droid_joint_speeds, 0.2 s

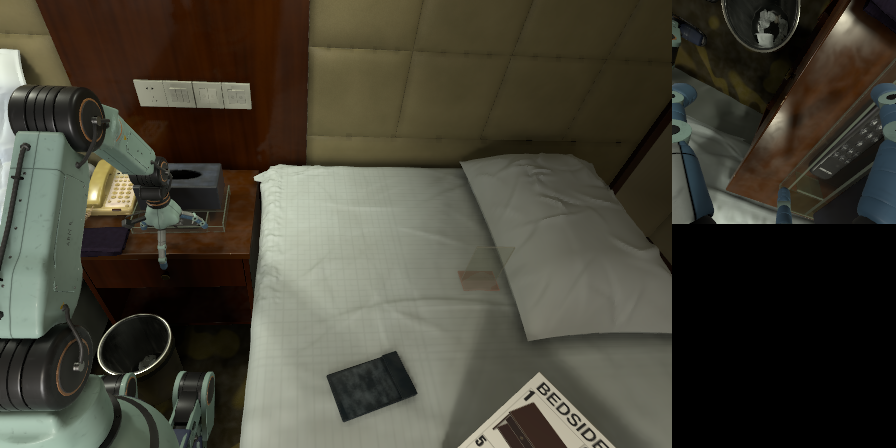R joints 2 33 100 0 33 -4, 503 -18 561, -1 0 -100, 100 3 -1, 142, tips 0 -100 134, 86 50 135, -86 50 135. Torso joints 17. Base. Camera -297 -386 1444, 70 -9 -71, -6 -100 7

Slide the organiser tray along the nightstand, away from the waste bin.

[0.00, 0.17, -0.04, 0.00, -0.12, 0.05, 0.00, 0.000, 0.000, 0.000, 0.000, 0.000, 0.000, 0.000, 0.000, 0.000, 0.000, 0.000, 0.000, 0.00]
